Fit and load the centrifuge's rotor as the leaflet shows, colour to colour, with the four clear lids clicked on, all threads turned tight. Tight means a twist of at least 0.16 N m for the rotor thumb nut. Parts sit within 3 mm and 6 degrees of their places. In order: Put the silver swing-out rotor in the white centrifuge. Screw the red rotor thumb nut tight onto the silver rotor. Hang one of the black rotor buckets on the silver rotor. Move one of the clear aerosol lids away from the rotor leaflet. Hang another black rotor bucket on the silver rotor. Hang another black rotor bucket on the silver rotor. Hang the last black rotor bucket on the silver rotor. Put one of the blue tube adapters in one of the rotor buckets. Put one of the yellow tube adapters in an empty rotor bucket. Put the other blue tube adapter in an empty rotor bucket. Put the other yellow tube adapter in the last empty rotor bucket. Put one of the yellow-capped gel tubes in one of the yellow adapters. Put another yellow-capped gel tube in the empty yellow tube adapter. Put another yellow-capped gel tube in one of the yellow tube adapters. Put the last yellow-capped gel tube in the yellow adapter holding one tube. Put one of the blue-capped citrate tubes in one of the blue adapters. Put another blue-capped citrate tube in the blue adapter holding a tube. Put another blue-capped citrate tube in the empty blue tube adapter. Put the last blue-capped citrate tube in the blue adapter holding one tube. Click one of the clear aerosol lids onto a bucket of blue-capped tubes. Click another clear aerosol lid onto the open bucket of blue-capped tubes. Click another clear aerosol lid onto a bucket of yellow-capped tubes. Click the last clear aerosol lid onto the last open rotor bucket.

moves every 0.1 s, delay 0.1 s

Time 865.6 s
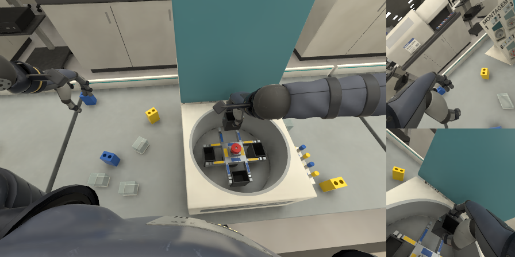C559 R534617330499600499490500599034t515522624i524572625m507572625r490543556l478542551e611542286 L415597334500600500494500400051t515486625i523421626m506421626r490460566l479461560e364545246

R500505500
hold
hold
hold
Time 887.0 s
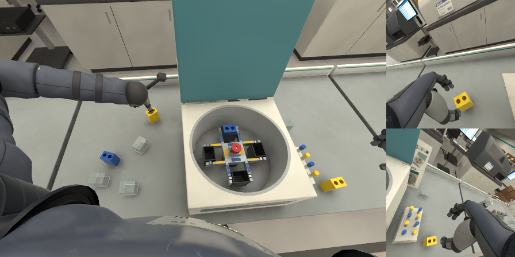C559 R621598290500600500536500593050t515514624i524579625m506579625r490540566l479539560e630563189 L451637362513599511564500423053t515487624i524420626m506419625r490460566l479461560e393555311

hold
L499500499
hold
hold
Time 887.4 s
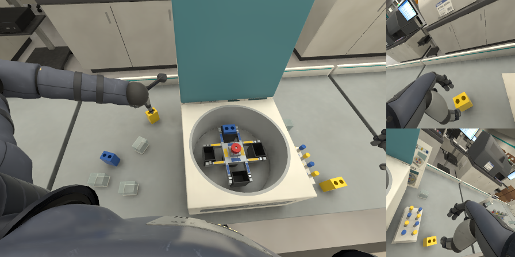C559 R620598290500600500536500593050t515514624i524579625m506579625r490540566l479539560e630563189 L451638362513598511564500423053t515487624i524420626m506419625r490460566l479461560e393555312

hold
L502514503
L503527506499500501500e512510509
L503527505e513510509
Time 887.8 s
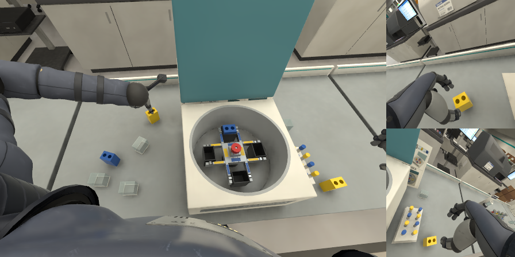C559 R620598290500600500536500593050t515514624i524579625m506579625r490540566l479539560e630563189 L451640362513599511564500423053t515487624i524420626m506419625r490460566l479461560e394556312

L503519504e509507506
L502511501
L500505500
L500501500
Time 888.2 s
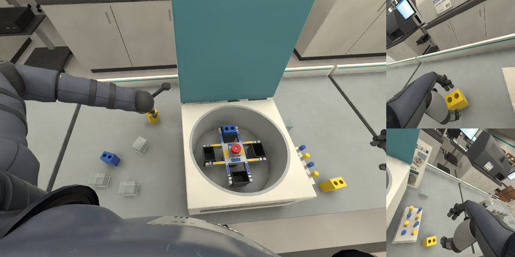C559 R620598290500600500536500593050t515514624i524579625m506579625r490540566l479539560e630563189 L452649364512599510564500423053t515487624i524420626m506419625r490460566l479461560e398560315

hold
hold
hold
L500501500t500496500i500505500m500504500
L499502500501499499500t500488500i500512500m500512500
